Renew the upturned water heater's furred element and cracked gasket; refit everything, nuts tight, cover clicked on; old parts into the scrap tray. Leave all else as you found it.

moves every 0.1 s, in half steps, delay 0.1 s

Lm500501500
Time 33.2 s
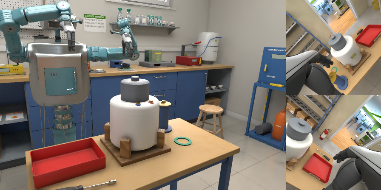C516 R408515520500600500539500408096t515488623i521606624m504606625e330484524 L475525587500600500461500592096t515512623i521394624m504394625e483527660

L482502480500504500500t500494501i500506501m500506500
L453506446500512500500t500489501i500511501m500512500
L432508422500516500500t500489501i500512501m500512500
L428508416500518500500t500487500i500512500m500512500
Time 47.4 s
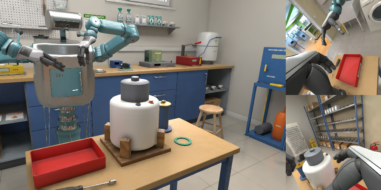C516 R408532470548557567581500442096t515488623i521606624m504606625e309526497 L430532513500600500510500599058t515490624i521417625m504417625e483493588

B549536516
B551537516
B551536516
B549535516
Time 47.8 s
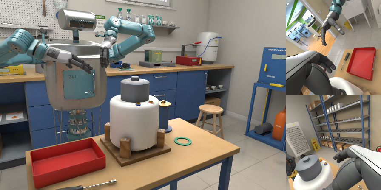C516 R439532459544557569584500446096t515488623i521606624m504606625e338526481 L459532503500600500505500600058t515490624i521417625m504417625e507493581

B545533515
B540529513
B533523510
B524517508
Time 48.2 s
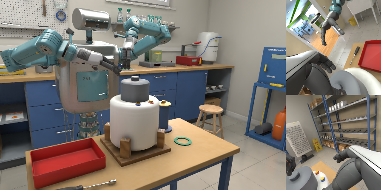C516 R467532450541557571586500450096t515488623i521606624m504606625e366526468 L485532495500600500501500600058t515490624i521417625m504417625e531493575

B515510505
hold
hold
hold
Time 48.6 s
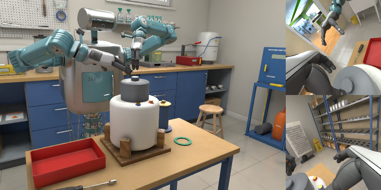C516 R475532448540557571587500451096t515488623i521606624m504606625e377526463 L492532493500600500500500600058t515490624i521417625m504417625e539493573

hold
hold
hold
hold
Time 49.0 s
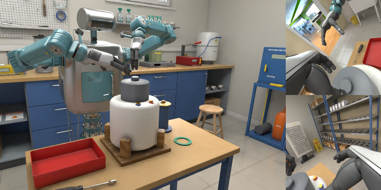C516 R474532448540557571587500450096t515488623i521606624m504606625e376526464 L491532493500600500500500600058t515490624i521417625m504417625e539493573

L502524502
L504550504
L504558504
L504552502500498500500
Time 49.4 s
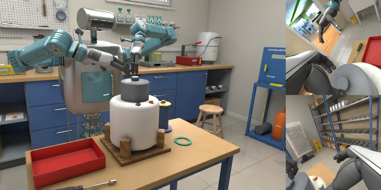C516 R474532448540557571587500450096t515488623i521606624m504606625e376526463 L492539494500600500500500600058t515490624i521417625m504417625e540495573

L502546502
L500540502
L500524500
hold
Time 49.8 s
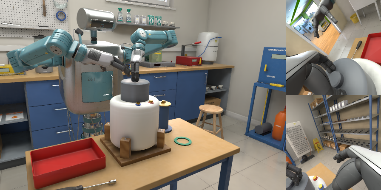C516 R474532448540557571587500450096t515488623i521606624m504606625e376526463 L492547494500600499499501600058t515490624i521417625m504417625e542500573

Lt501494500i500505500m500505500
hold
hold
Li500505500m500505500
Li500505500m500505500
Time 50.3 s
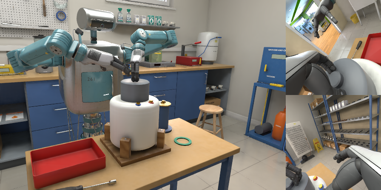C516 R474532448541557571587500450096t515488623i521606624m504606625e376526463 L492547494500600499499501600054t515489624i521420625m504420625e542500573

Lt501499500m500505500
Li500505500m500505500
Lm500505500
Li500505500m500505500
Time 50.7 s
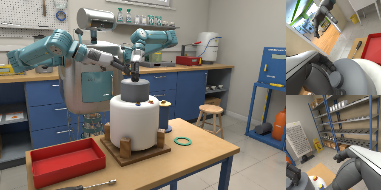C516 R474532448540557571587500450096t515488623i521606624m504606625e376526463 L492547494500600499499501600050t515488624i521421626m504426625e542500573

L500510502i500505500m500505500
Lm500505500
Li500506500m500499500
Lm500499500
Li500506500
Li500507499
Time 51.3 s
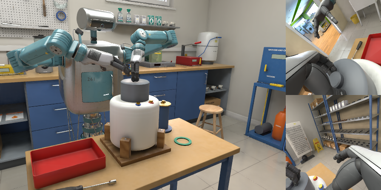C516 R474532448541557571587500450096t515488623i521606624m504606625e376526463 L492547494500600498499502600048t515489624i521422626m504429625e542500573

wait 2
Li500505500
Li500504500
Li500504500
Li500505500
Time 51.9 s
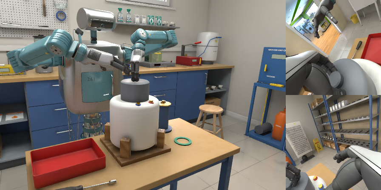C516 R474532448541557571587500450096t515488623i521606624m504606625e376526463 L492547494500600499499501600044t515489624i521429625m504429625e542500573

hold
Li500506500
Lt500497501i500502500
Lt502476497i500515496m500507498
Lt504456487i499528489m500514495
Lt506443474i499537482m501520492
Lt506451476
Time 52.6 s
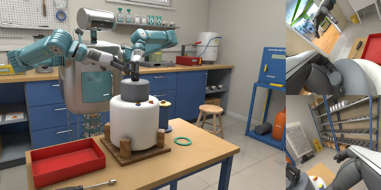C516 R474532448541557571587500450096t515488623i521606624m504606625e376526463 L492547494500600499499501600033t515479624i521432625m504432625e542500573

L500504504t506449474i499539481m501522491
L500496502e496490502
L500484502
L500468502
L500446504
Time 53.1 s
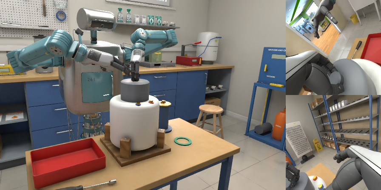C516 R474532448540557571587500450096t515488623i521606624m504606625e376527463 L492546494500600500499500600031t515478624i521433625m504433625e542499573

L500434500
L500426500
L500422500e484468504
L500438500e486472505
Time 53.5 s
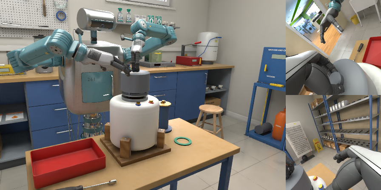C516 R474532448540557571587500450096t515488623i521606624m504606625e376527463 L492534494500600500499500600031t515479624i521433625m503433625e540494574

L500470500
hold
hold
hold
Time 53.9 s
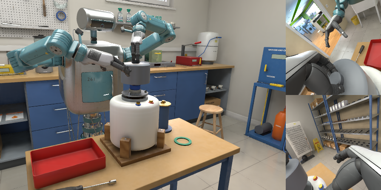C516 R474532448540557571587500450096t515488623i521606624m504606625e376527463 L492526494500600500499500600031t515479624i521433625m503433625e538491574

L540490522
L582480542
L604476554
L600476555e529528570
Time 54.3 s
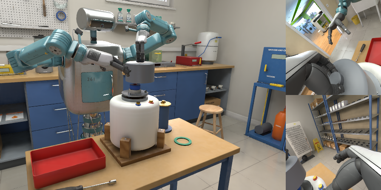C516 R474532448541557571587500450096t515488623i521606624m504606625e376526463 L500524498500600500499500600031t515479624i521433625m503433625e542493581

L597478551e520522566
L595480551e516522563
L593494549e515530555
L587512544e513532551
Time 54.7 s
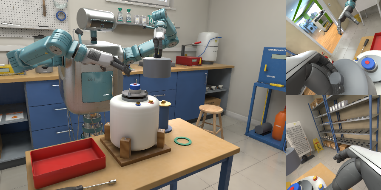C516 R474532448541557571587500450096t515488623i521606624m504606625e376526463 L521519509500600499499501600031t515479624i521433625m503433625e547499595

L576532539502500500500
R502502504496498500500t500502501i500498501m500497500 L568548536
R513506529480482504500t500508501i500492501m500492500 L559572533
R523508554463466510500t500511501i500489501m500488500 L555588529
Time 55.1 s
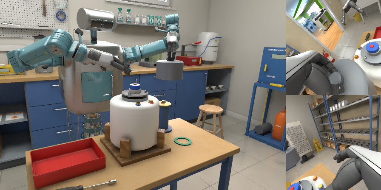C516 R474532448540558571587500451096t515488623i521605624m504606625e376526463 L538525517499600500499500600031t515479624i521433625m503433625e550507606

R529510568451460513500t500512501i500487500m500488500 L551596527
R529512572449458511500t500507501i500497500m500498500 L549598525
R527514572451458509500t501526500i500485501m500492500 L546600524
R527514572450460507500t500503500i500498500m500497500 L546600524
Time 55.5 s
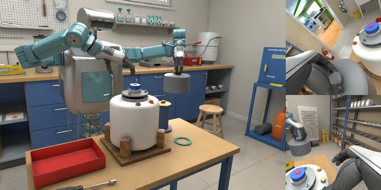C516 R479535461517581557597496477077t515501625i521592625m504594625e385521465 L550545523499600500499500600031t515479624i521433625m503433625e551518615

R527514572450460503500t501519499i500486500m500492500e533468513 L547600526
R525516574450458499500t499490499i500505499m500499500 L547600528
R523516574451458493500m500501500 L547598526
R523518572451460489500 L549600525
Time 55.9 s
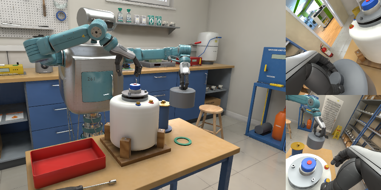C516 R485539475501597526600496508055t516515625i521583626m504588625e393515467 L560566528500600500499500600031t515479624i521433625m503433625e550524622

R521516570452460486500 L548600524
R519518573454460486500 L547600526
R518526563459464488500e517488508 L547600526
R515534549467472491500 L544592524e505512487
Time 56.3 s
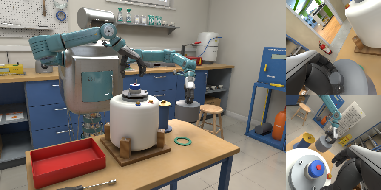C516 R490543488507599492592497539071t515504624i521590625m504590625e397513469 L570588533499600500499500600031t515479624i521434625m503433625e550529624

R507524527484484496500 L530558515e505504487
R501508510496494496500
hold
hold
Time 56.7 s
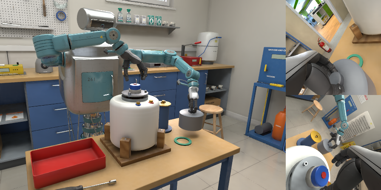C516 R492547495513597477586500551071t515504624i521590625m504590625e399512469 L576601536500600500499500600031t515479624i521434625m503433625e550530622

hold
R500522502 L500500500
R499544506
R498550504
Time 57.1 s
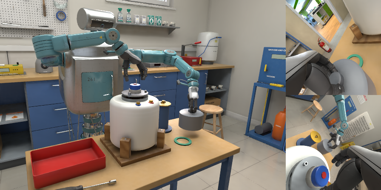C516 R492549495514597478586500551071t515504624i521590625m504591625e399513469 L576601536500600500499500600031t515479624i521434625m503433625e550530622

R498540502
R498524500
hold
R500502500
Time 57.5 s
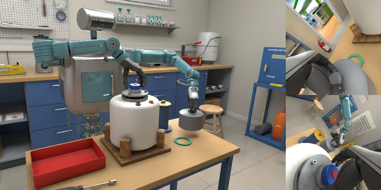C516 R492557495514597478586499551071t515504624i521590625m504591625e398518468 L576601536500600500499500600031t515479624i521434625m503433625e550530622

Rt501503500i500497500m500497500
Rt501505500i500495500m500495500
Ri500495500
Rt500505500i500495500m500495500
Rt500504500i500495500m500495500
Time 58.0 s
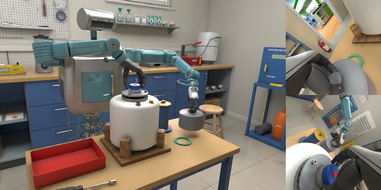C516 R492557495514597478586500551063t515508624i521586625m504587625e399518468 L576601536500600500499500600031t515479624i521434625m503433625e550530622

Rt500504500i500495500m500495500 Lt506448472i499537481m501520491
Rt500504500i500495500m500495500
Rt500504500i500495500m500495500
Rt500504500i500495500m500495500
